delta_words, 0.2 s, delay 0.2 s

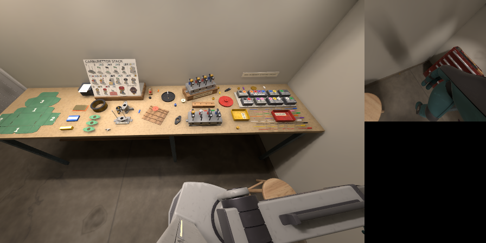R 758 674 -57, 0 100 2, 39 1 -92, 40, tips 14 20 122, 24 75 123, 6 75 123, -9 31 79, -19 32 71. Base. Camera 1678, 0 82 58, 100 0 0

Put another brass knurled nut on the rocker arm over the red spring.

R left 18 near 100 cw 22 tipleft 1 close 1t500500500i500500500m500499500r499500499l500500500 B500500500
